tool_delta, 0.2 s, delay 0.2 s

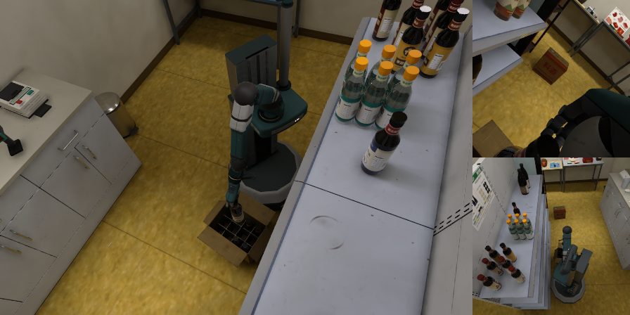R -148 1403 607, 0 100 0, -47 0 -88, 25, tips 15 26 124, 22 67 125, 3 65 125. Base. Camera 2104, -8 85 53, 100 10 0

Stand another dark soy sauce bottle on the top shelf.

R499500452500500500485t502530489i499479493m501489496 B500500500
